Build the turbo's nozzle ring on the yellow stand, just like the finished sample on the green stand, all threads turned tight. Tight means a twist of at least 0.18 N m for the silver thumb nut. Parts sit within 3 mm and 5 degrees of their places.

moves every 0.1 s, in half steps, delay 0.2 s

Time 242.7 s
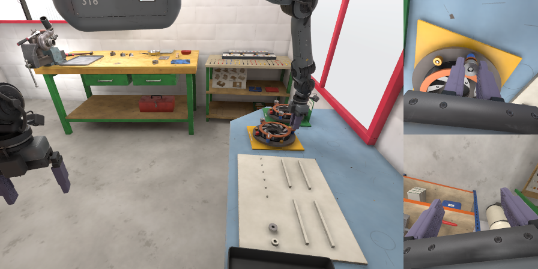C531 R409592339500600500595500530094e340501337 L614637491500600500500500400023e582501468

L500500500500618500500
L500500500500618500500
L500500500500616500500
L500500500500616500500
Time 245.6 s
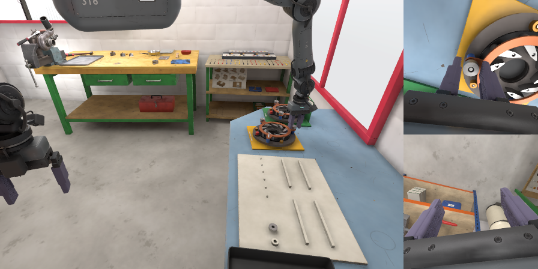C531 R409592339500600500595500530094e340501337 L614637491500600500402500481032e583502465

L500500500500392500500
L500500500500392500500
L502500500500392500500
L502500500500390500500
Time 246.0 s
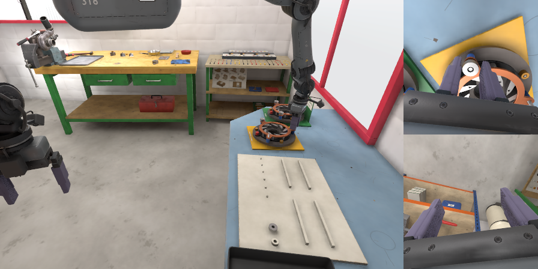C531 R409592339500600500595500530094e340501337 L614637491500600500448500415032e582502467

L500500500500390500500
L498500500500392500500
L500498500500392500500
L500498500502392500500
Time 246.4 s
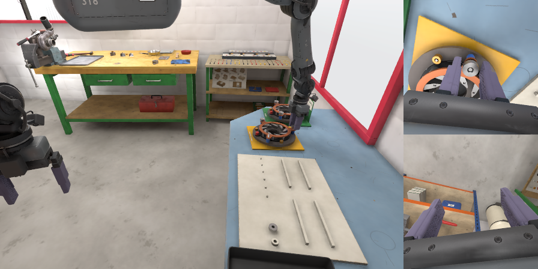C531 R409592339500600500595500530094e340501337 L614637491500600500528500404032e582501468

L500500500500392500500
L500502500500392500500
L498502500500392500500e500502500
L500500498500392500500
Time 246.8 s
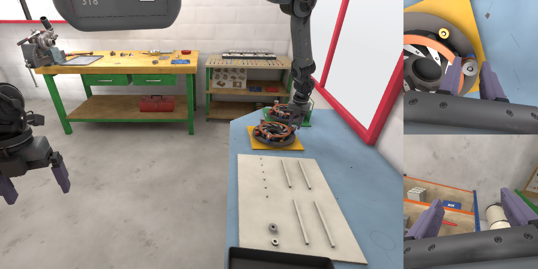C531 R409592339500600500595500530094e340501337 L614637491500600500590500456032e582500470

L502498498500392500500
L500500502500392500500
L500500502500394500500
L498500500500408500500
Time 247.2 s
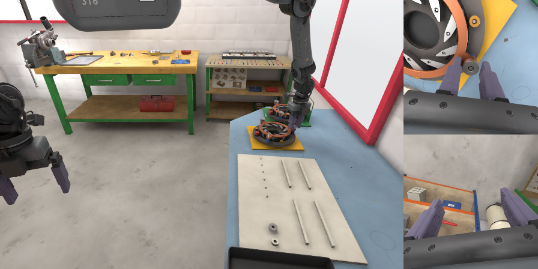C531 R409592339500600500595500530094e340501337 L614637491500600500593500537032e581500470

L500500500500430500468
L500500500500460500500
hold
hold
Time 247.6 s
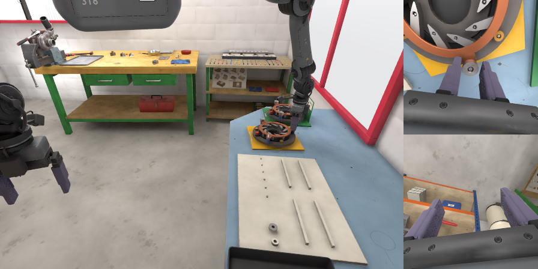C531 R409592339500600500595500530094e340501337 L614637491500600500549500587032e581500472

hold
hold
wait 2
L502500500500528500500
L502500500500560500500
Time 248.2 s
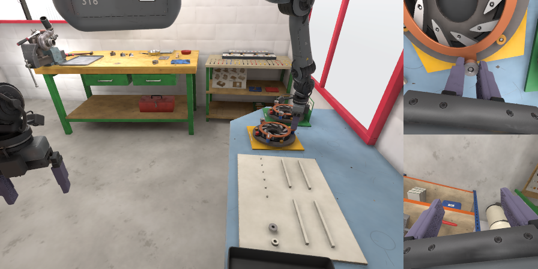C531 R409592339500600500595500530094e340501337 L614637491500600500544500590023e581500472

L502500500500584500500
L502500500500600500500
L502500500500608500500
L502500500500610500500
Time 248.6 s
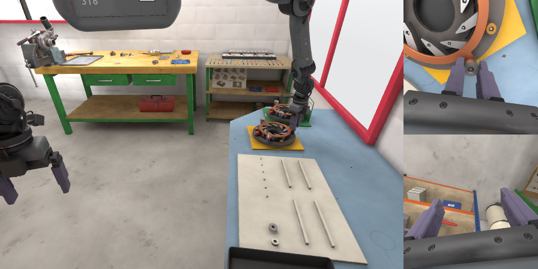C531 R409592339500600500595500530094e340501337 L614637491500600500581500558023e581500471

L502500500500608500500
L500500500500608500500
L500500500500608500500
L500500500500608500500
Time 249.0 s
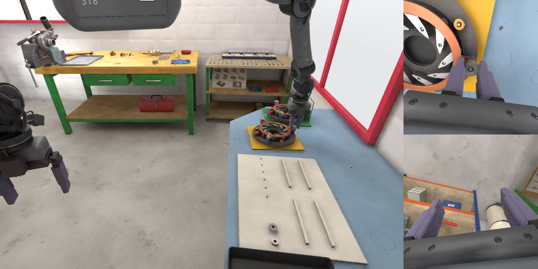C531 R409592339500600500595500530094e340501337 L614637492500600500598500479023e581500470

L500500500500608500500
L500500500500608500500e504504487
L500500500500608500500
L500500500500610500500
